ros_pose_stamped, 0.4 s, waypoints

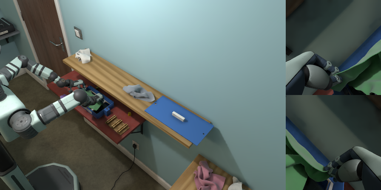R 620 -50 887, 33 18 -93, 93 12 35, 0, tips 10 41 103, 19 42 105, 1 41 106, -11 39 103. L 615 137 893, 34 -17 -92, -93 4 -35, 0, tips 11 -32 105, 18 -42 105, 3 -39 106, -11 -39 102. Base. Camera -49 -1132 2116, 53 50 -69, 69 -72 1
right_pose: {position: {x: 0.6203, y: -0.0500, z: 0.8870}, orientation: {x: 0.641, y: 0.744, z: 0.178, w: 0.066}}
right_gripper: {position: 0.0000}
right_thumb: {thumb_x: 0.0103, thumb_y: 0.0412, thumb_z: 0.1025}
right_index: {index_x: 0.0189, index_y: 0.0416, index_z: 0.1054}
right_middle: {middle_x: 0.0015, middle_y: 0.0413, middle_z: 0.1057}
right_ring: {ring_x: -0.0107, ring_y: 0.0386, ring_z: 0.1026}
left_pose: {position: {x: 0.6152, y: 0.1366, z: 0.8934}, orientation: {x: -0.669, y: 0.717, z: -0.184, w: 0.067}}
left_gripper: {position: 0.0000}
left_thumb: {thumb_x: 0.0114, thumb_y: -0.0325, thumb_z: 0.1045}
left_index: {index_x: 0.0184, index_y: -0.0418, index_z: 0.1054}
left_middle: {middle_x: 0.0031, middle_y: -0.0392, middle_z: 0.1058}
left_ring: {ring_x: -0.0106, ring_y: -0.0385, ring_z: 0.1024}
base: {forward: 0.0000, left: 0.0000, turn_left: 0.000}

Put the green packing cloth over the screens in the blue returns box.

right_pose: {position: {x: 0.5996, y: -0.0498, z: 0.8665}, orientation: {x: 0.645, y: 0.746, z: 0.159, w: 0.048}}
right_gripper: {position: 0.0001}
right_thumb: {thumb_x: 0.0174, thumb_y: 0.0680, thumb_z: 0.0856}
right_index: {index_x: 0.0147, index_y: 0.0205, index_z: 0.0936}
right_middle: {middle_x: 0.0049, middle_y: 0.0302, middle_z: 0.0988}
right_ring: {ring_x: -0.0107, ring_y: 0.0393, ring_z: 0.1025}
left_pose: {position: {x: 0.5960, y: 0.1369, z: 0.8757}, orientation: {x: -0.673, y: 0.719, z: -0.165, w: 0.054}}
left_thumb: {thumb_x: 0.0177, thumb_y: -0.0664, thumb_z: 0.0855}
left_index: {index_x: 0.0150, index_y: -0.0215, index_z: 0.0946}
left_middle: {middle_x: 0.0049, middle_y: -0.0277, middle_z: 0.0986}
base: {forward: -0.0001, left: -0.0001, turn_left: 0.000}
